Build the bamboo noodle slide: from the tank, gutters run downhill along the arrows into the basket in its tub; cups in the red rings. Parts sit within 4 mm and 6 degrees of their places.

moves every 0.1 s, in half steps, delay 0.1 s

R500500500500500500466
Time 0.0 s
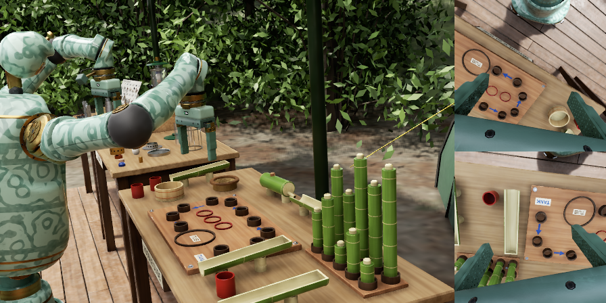C514 R473589597499600500438500578110e444554534 L402574670500600500437500578110e352518722

R509510498500498500500
R526528494500496500500
R544552487500488500500
R559570480500476500500 L499498498
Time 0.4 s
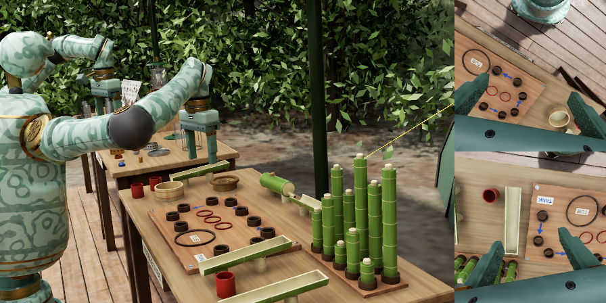C514 R478596595499600499434500575076e444556534 L402574670500600500437500578110e352518723

R563584469502468499500
R557594456502464499500
R548598445500462497500
R538600437500462497500
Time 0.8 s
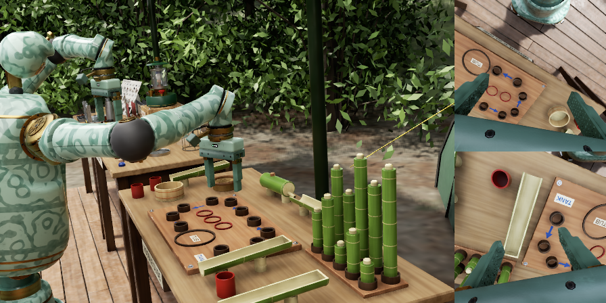C514 R490616587499600499417499556076e443563533 L402574670500600500437500578110e352518722

R525600433502462499500
R506600430502462499500
R484596430500464497500
R463586434500466497500
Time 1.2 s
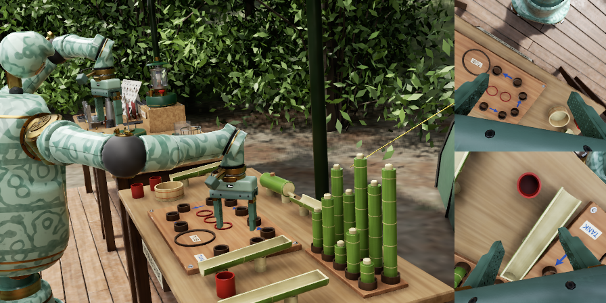C514 R492637572499600500405499531076e438570527 L402574670499600500437500578110e352518722

R457570445500474497500
R463550458e463510471
R475530476500496500500e477504485 L498500501
R490512491
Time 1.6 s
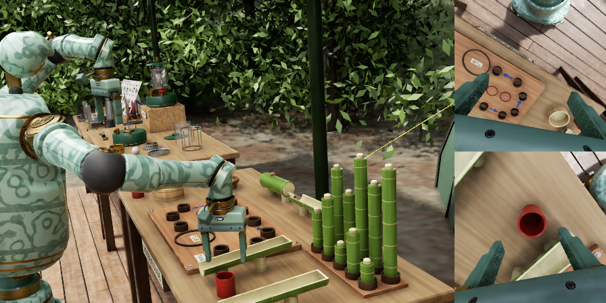C514 R484649562500600500402500519076e429573520 L402574670499600500437500578110e352518722

hold
hold
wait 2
R498496501
R498488501e504472502 L499488498e491480492
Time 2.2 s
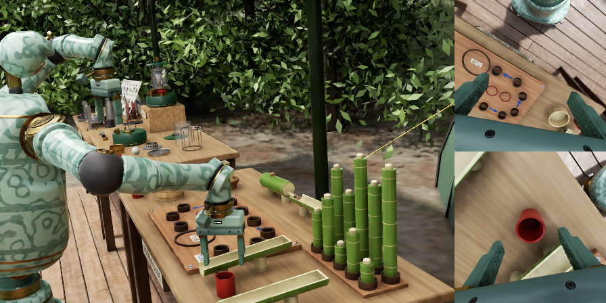C514 R484649562500600500402500519076e429574520 L402574670499600500437500578110e352518723

R498474501e507442502 L497470497e483456483
R496458501502500499500e507432502 L495456497502500499500e481444480
R497448500e503436500 L496446498e480444483
R497452500e503446500 L498450501e486450486
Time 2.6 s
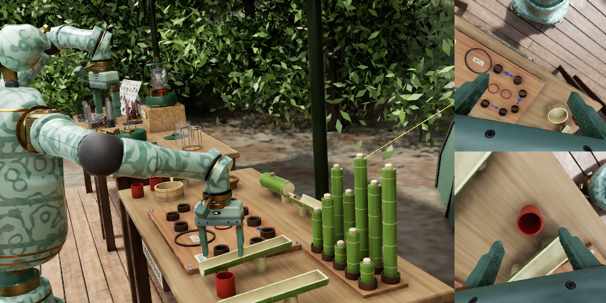C514 R484639562501600501402501519076e430561520 L401564670500600501437499578110e348507718

R500458503e504452502 L501458502e488454489
R500460500e504454502 L500460500e490456491
R499462498e503456503 L500460500e491458492
R497462500e503456503 L500462500e494458492
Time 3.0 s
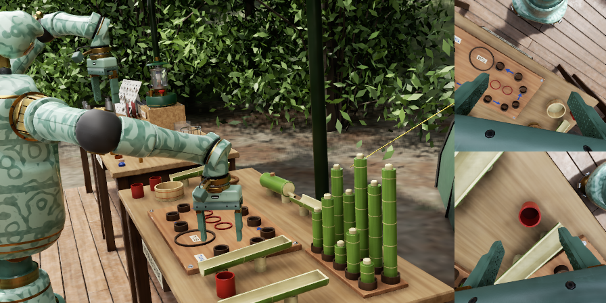C514 R484631562501600500402501519076e431550521 L401556670500600501437499578110e346497716

R498468501501500502500e504458505 L501468502e495460494
R500480500e507470505 L501480502e497472497
R500494500498500501500e504486505 L501494502e500490500
L500500500498500501500e500498500
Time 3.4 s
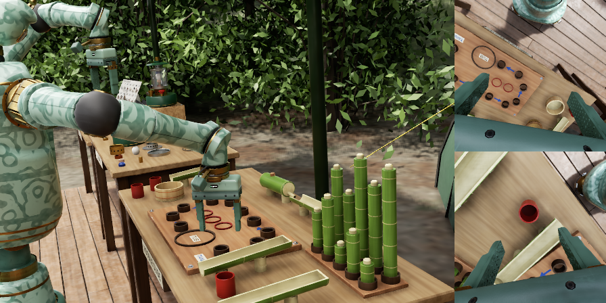C514 R484627562500600500402500519076e432544522 L402552670500600501437499578110e345491715

hold
hold
hold
R497520500
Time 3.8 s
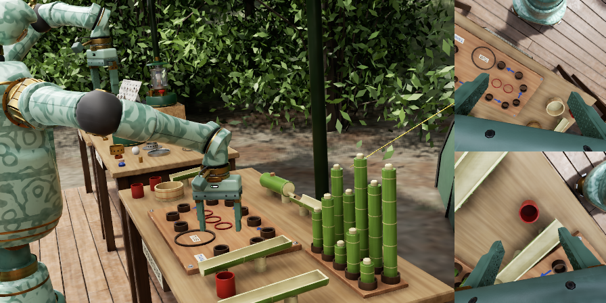C514 R484627562500600500402500519076e432544522 L402552670499600500437499578110e345491715

R497544500
R499564498
R500570500
R498566501
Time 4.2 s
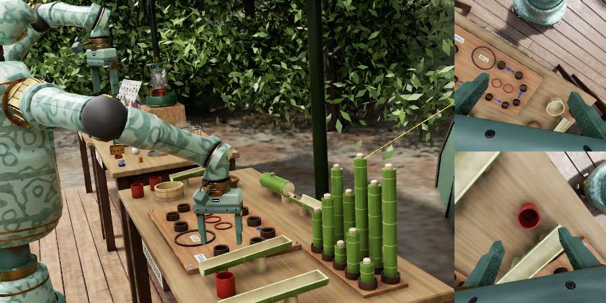C514 R484640562499600500402499519076e434549524 L402552670499600500437499578110e345491715

R500550500
R499526498
R499508498
hold
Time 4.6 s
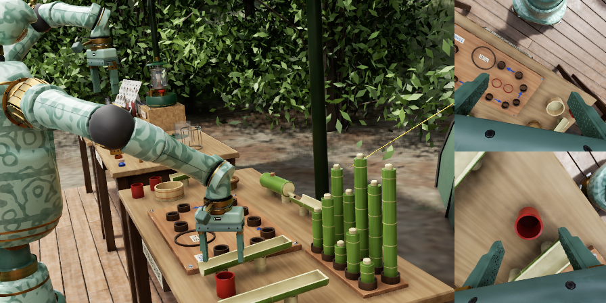C514 R484647562500600500402500519076e436552526 L402552670499600500437499578110e345491715

hold
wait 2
R498496501
hold
hold
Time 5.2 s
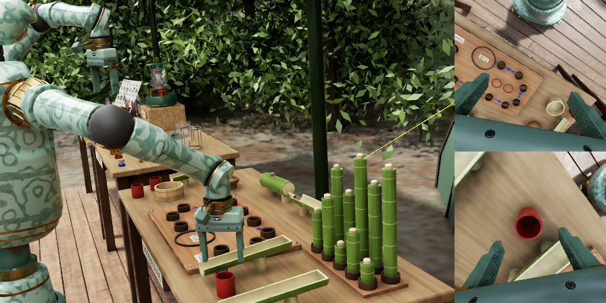C514 R484646562500600500402500518076e436552526 L402552670499600500437499578110e345491715

hold
R499518496502502499500
R499538493
R501550494
R502554499
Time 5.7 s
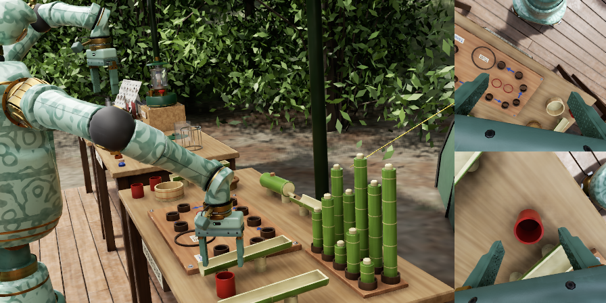C514 R484652561500600501402500519076e437555528 L402552670499600500437499578110e345491715

R500550500
R498542501
R497532500
R499522498499500498460
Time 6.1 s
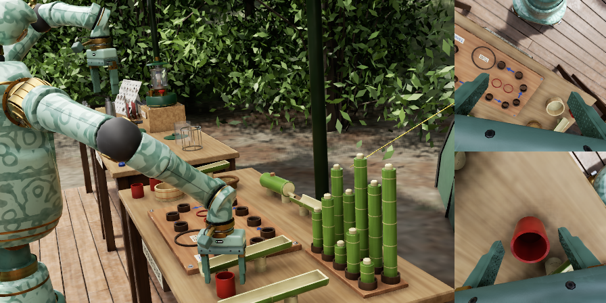C514 R484663561500600501402500519076e438561531 L402552670499600500437499578110e345491715

R500510500500500500460
R500502500500500500460
R500500500500500500490
R500496500500500500490
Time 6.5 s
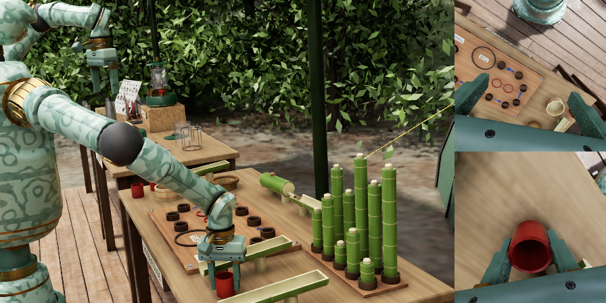C514 R484665561500600500402500519047e438562532 L402552670499600500437499578110e345491715

R500482500500500500490
R500464500
R499444506
R500430516
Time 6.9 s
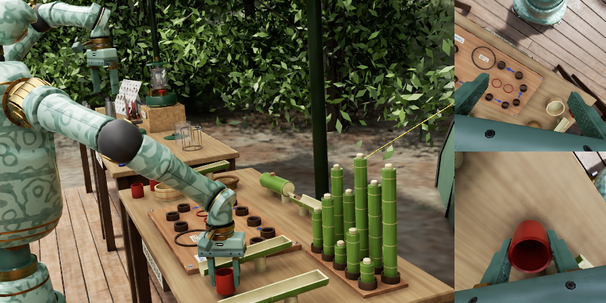C514 R484658562500600500402500519047e437558529 L402552670499600500437499578110e345491715

R504422539
R506420560
R508428585
R508444600e528516537
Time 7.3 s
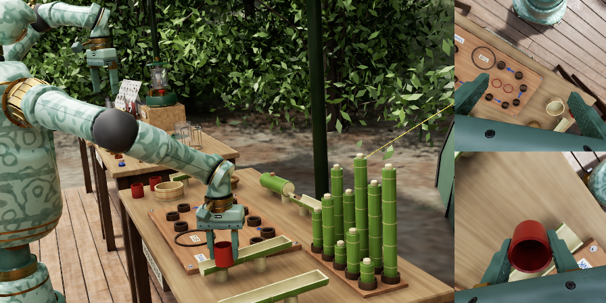C514 R485643571500600500402500519047e438555529 L402552670499600500437499578110e345491715

R505460613e537522550
R502470618
R498480619
R496488620
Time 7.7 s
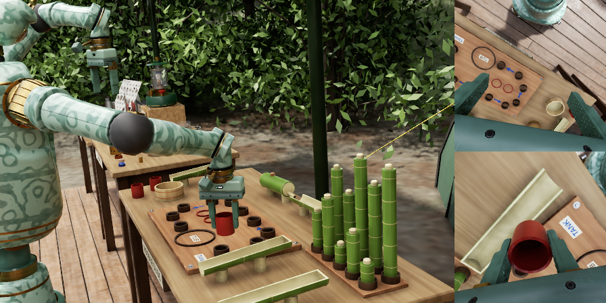C514 R486635596500600500402500520047e446560542 L402552670499600500437499578110e345491715

R494496622500498500500
R493500620
R493504620
R493508620
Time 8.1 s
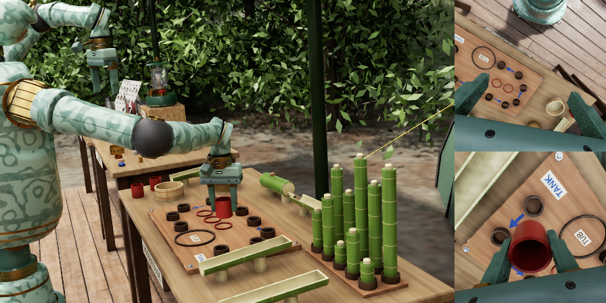C514 R485634623500600500402500519045e453567563 L402552670499600500437499578110e345491715

R490514620502500499490
R489522618502500499490
R490534613500500500490
R492544603
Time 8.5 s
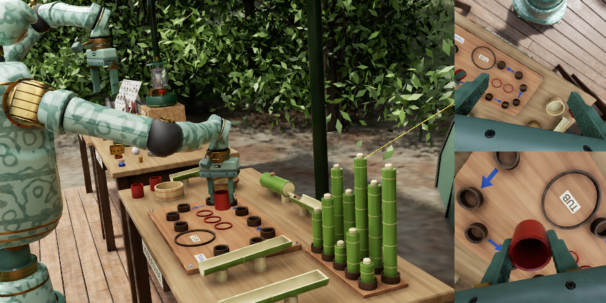C514 R483639649500600500402500519046e453572588 L402552670499600500437499578110e345491715

R494552580
R494558555
R496554529
R499544511
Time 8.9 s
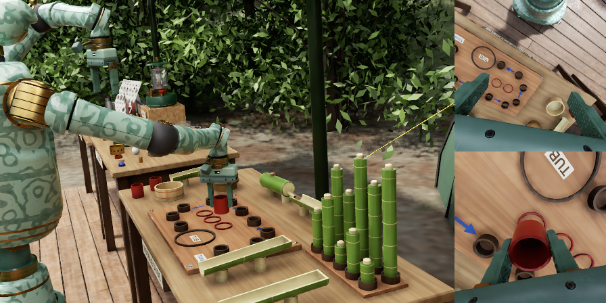C514 R482650665500600499402500519046e447577606 L402552670499600500437499578110e345491715

R501524502
hold
hold
hold
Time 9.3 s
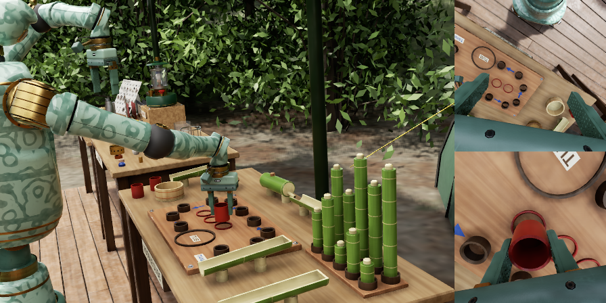C514 R482654666500600500402500519046e445578607 L402552670499600500437499578110e345491715

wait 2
R500500497
hold
R500500500
hold
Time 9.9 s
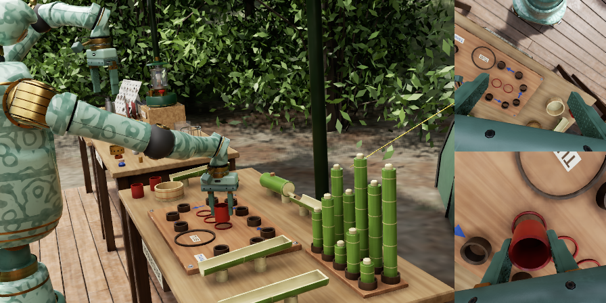C514 R482655665500600500402500519046e445578607 L402552670499600500437499578110e345491715

hold
R500506497
R501514494500500497500
R499518496
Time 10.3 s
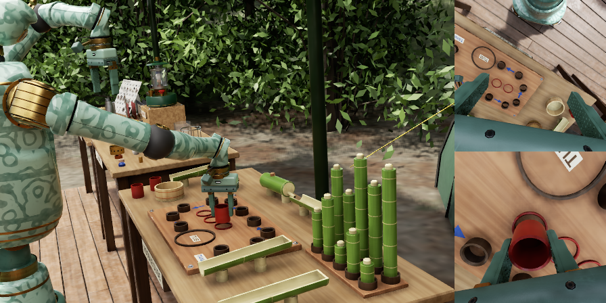C514 R483656665501600500402501519046e445579607 L402552670499600500437499578110e345491715

R499516498
R498514501
R498510501
R500506500
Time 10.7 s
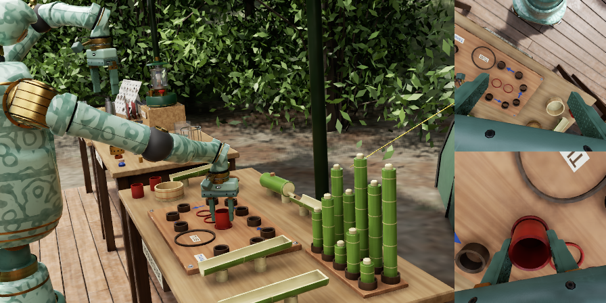C514 R482660665501600500402501519046e444580608 L402552670499600500437499578110e345491715

hold
hold
hold
R500500500500500500516
hold
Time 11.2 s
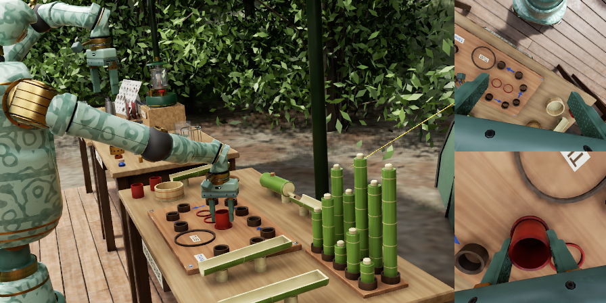C514 R482660665501600500402501519047e444580609 L402552670499600500437499578110e345491715

hold
hold
R499490498
R499472498
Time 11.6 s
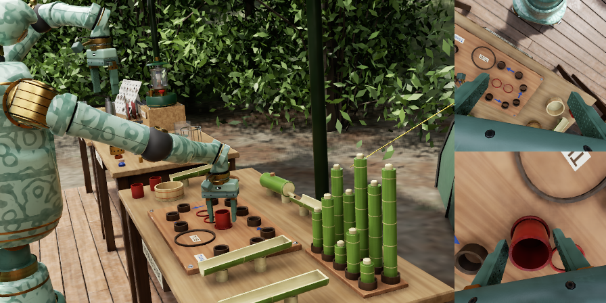C514 R482659665501600500402501519062e444580608 L402552670499600500437499578110e345491715

R500454500
R500444500
R499444498500500500484
R499450498
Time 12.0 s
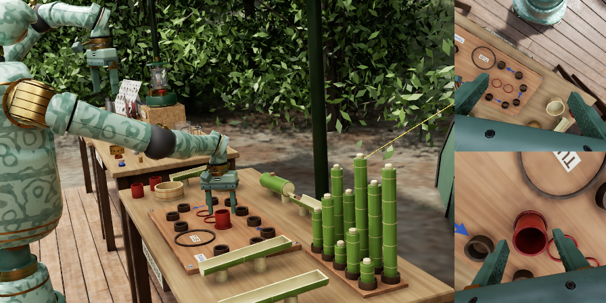C514 R482648665502600500402501519056e448576603 L402552670499600500437499578110e345491715

R499466498
hold
R500496500
hold
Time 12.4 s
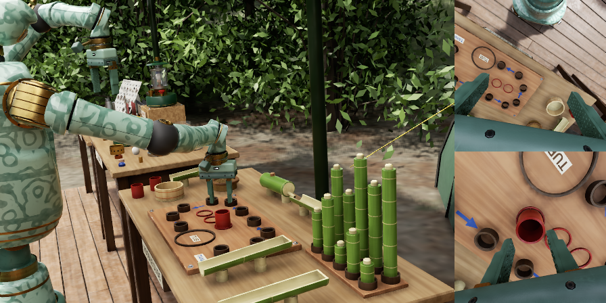C514 R482644665501600500402501519046e449575602 L402552670499600500437499578110e345491715

hold
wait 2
B501500500
B503499499
B507498497
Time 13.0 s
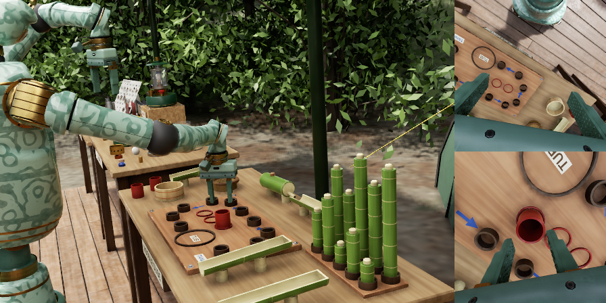C514 R483644665501600500402501519046e449575602 L402552670499600500437500578110e346491715

B510497496
B514495495
B517494494
R500500500 B519494493
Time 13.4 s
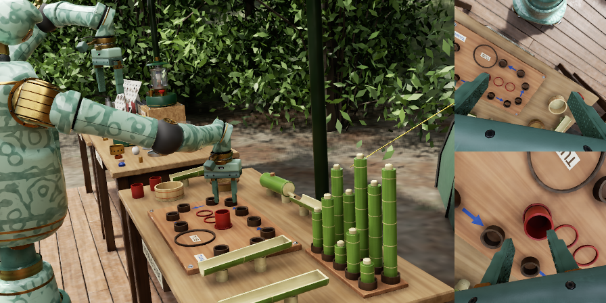C514 R488644665501600500402501520046e455575603 L407552671499600500438500579110e353491717

B521493492
B523492491
B524492491
B525492491
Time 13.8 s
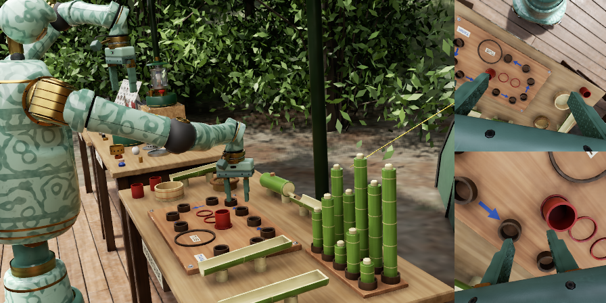C514 R498644664501600500403501523046e464575603 L418552673499600500440499580110e365491720

B525492491
B525492490
B524493491
B522493492
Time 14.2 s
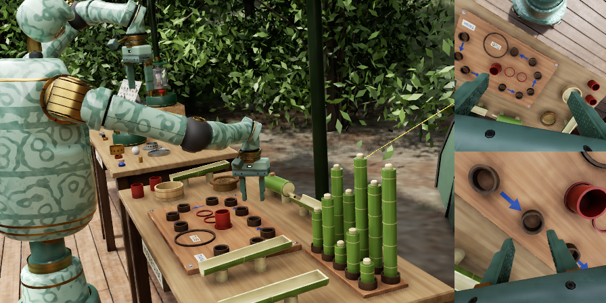C514 R511644664501600500403501525046e474575603 L431552674499600500443499582110e379491723

B520493492
B518494493
B516495494
B512496495
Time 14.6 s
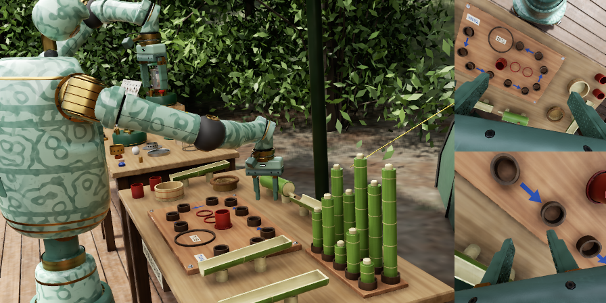C514 R520644663501600500404501528046e482575603 L440552675499600500445499583110e389491725

B509497497
B505498498
hold
hold
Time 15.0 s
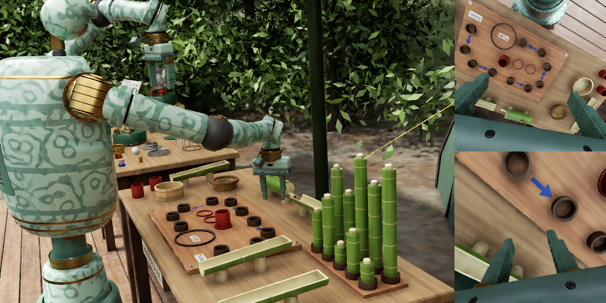C514 R524644662501600500404501528046e484575603 L444552675499600500445499584110e392491725

hold
hold
hold
R495498475498496501500
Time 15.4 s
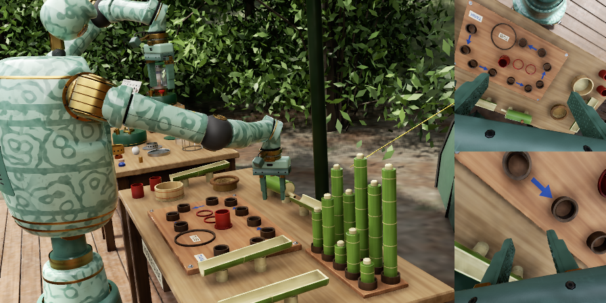C514 R524644662501600500404501528046e484575603 L444552675499600500445499584110e392491725

R488496448496490501500
R484496425491474502500
R482496413486458502500
R485494406480448501500
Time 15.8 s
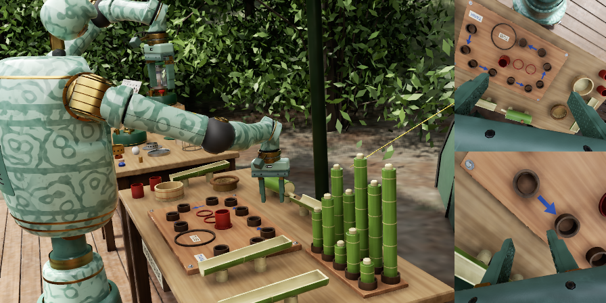C514 R521643648501600494401502510046e486575589 L444552675499600500445499584110e392491726

R486494405479444499500
R489496408477444498500
R490496407478442495500
R493494407478442492500
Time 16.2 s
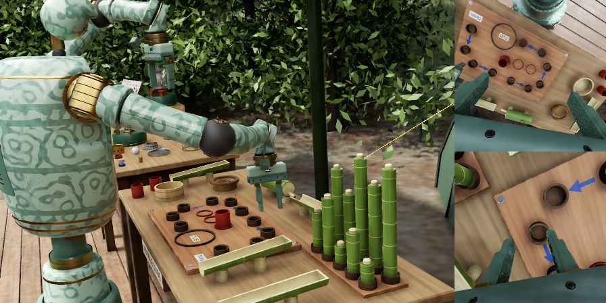C514 R518642630507598481404502473046e485573575 L444552675499600500445500584110e392491726

R493494407480442491500
R496494410481442490500
R500494409481442487500
R504496411482442484500
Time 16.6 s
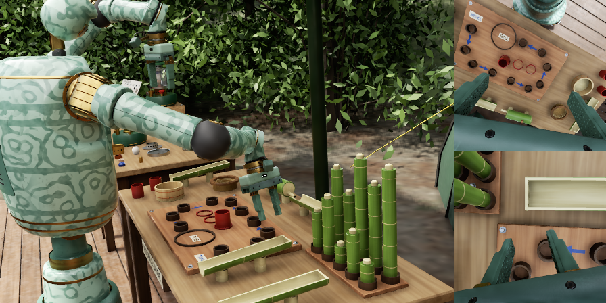C514 R517641610524593474425501434046e481569557 L444552675499600500445500584110e392491726

R508498413486444483500
R515500415487444482500
R522502417489442481500
R534506425493442480500
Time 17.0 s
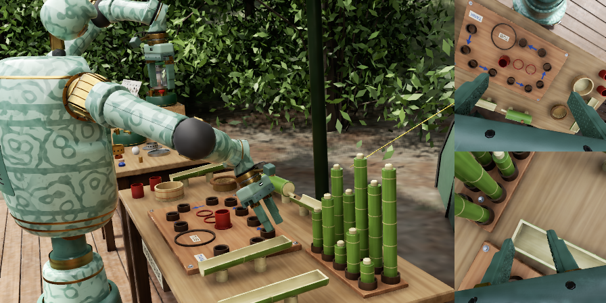C514 R520641591547586480460500408046e471562539 L444552675499600500445500584110e392491726

R547508435495444478500
R561514445496442477500
R571518457499442477500
R578524474503446479500
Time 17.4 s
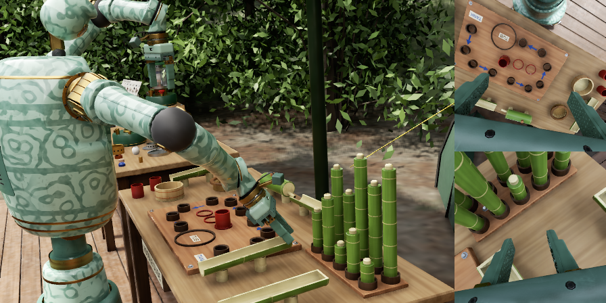C514 R531643578564577501503500400046e465556530 L444552675499600500445500584110e392491726

R581528488503452482500
R568526501503468487500
R553522508502484493500
R530512508
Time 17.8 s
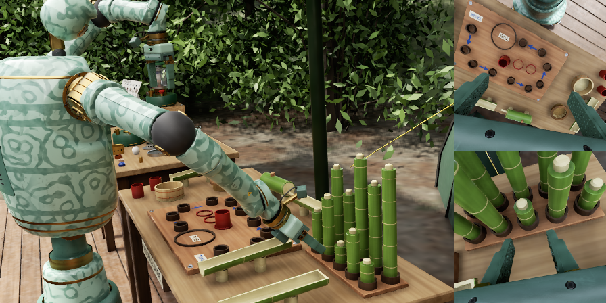C514 R547650576568570523533499406046e467561534 L444552675499600500445499584110e392491726

R512502505502500499500
hold
hold
R498500501
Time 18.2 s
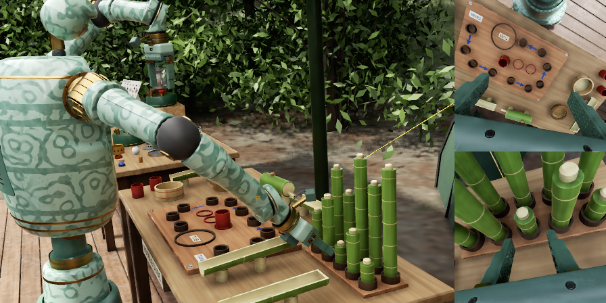C514 R549650577568569524533499406046e468562535 L444552675499600500445499584110e392491725

hold
R511506507
R530516517
R545524523
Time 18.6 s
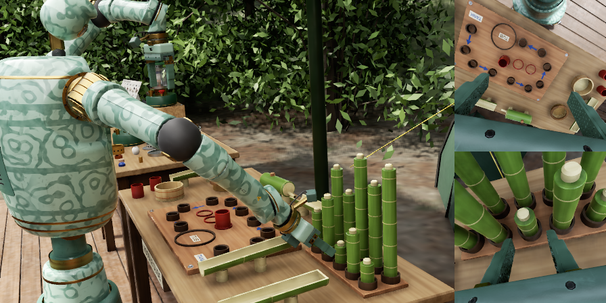C514 R553653579568569524533500406046e470565538 L444552675499600500445499584110e392491725

R551526520
R544522515
R533514512
R521508506498500501460
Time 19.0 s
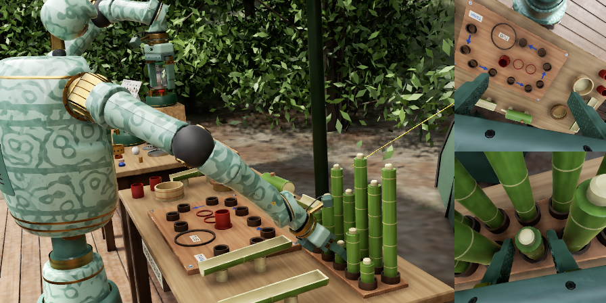C514 R562657582568569524533500406046e475570548 L444552675499600500445499584110e392491725

R508502504500500500460
R501498502500500500460
hold
R500490500
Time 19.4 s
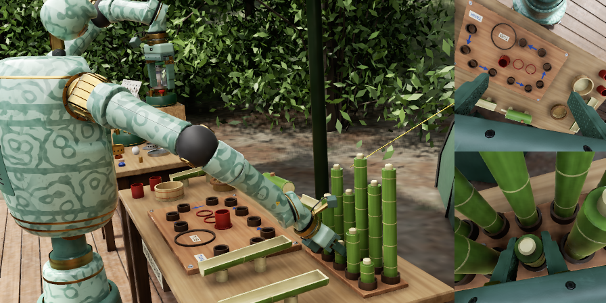C514 R562658582568570524534500406031e476570549 L444552675499600500445499584110e392491725

R500474500
R498450501
R497430500
R495410497500502500500
